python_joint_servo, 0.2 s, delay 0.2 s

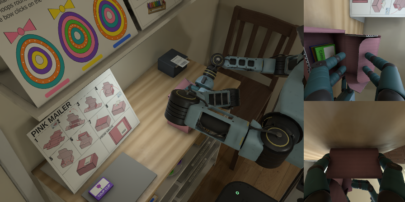R joints 26 36 -38 91 -86 69 19, 461 -68 36, -3 82 -58, -100 -3 0, 101, tips 18 -59 133, 19 58 133, -19 59 132, -19 -62 132. L joints 95 11 -119 119 -152 93 124, 470 9 123, 85 4 -53, 53 3 85, 44, tips 18 32 132, 19 -28 131, -19 -28 131, -19 28 131. Torso joints 703. Base. Camera 46 809 1066, 41 -54 -73, -80 -60 -1
right.servo_j([0.456, 0.628, -0.655, 1.585, -1.502, 1.198, 0.329])
right.gripper.move(0.101)
right.move_thumb(0.018, -0.059, 0.133)
right.move_index(0.019, 0.058, 0.133)
right.move_middle(-0.019, 0.059, 0.132)
right.move_ring(-0.019, -0.062, 0.132)
left.servo_j([1.650, 0.196, -2.074, 2.078, -2.661, 1.619, 2.164])
left.gripper.move(0.044)
left.move_thumb(0.018, 0.032, 0.132)
left.move_index(0.019, -0.028, 0.131)
left.move_middle(-0.019, -0.028, 0.131)
left.move_ring(-0.019, 0.028, 0.131)
torso.move(0.703)
base.move(0.000, 0.000, 0.000)

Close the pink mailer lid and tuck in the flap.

right.servo_j([0.451, 0.623, -0.654, 1.575, -1.495, 1.198, 0.308])
right.gripper.move(0.087)
right.move_thumb(0.019, -0.023, 0.136)
right.move_index(0.018, 0.003, 0.130)
right.move_middle(-0.020, 0.019, 0.134)
right.move_ring(-0.020, -0.026, 0.136)
left.servo_j([1.673, 0.212, -2.011, 2.147, -2.576, 1.658, 2.143])
left.gripper.move(0.045)
left.move_thumb(0.018, 0.031, 0.131)
left.move_index(0.019, -0.030, 0.131)
left.move_middle(-0.019, -0.030, 0.131)
left.move_ring(-0.019, 0.033, 0.132)
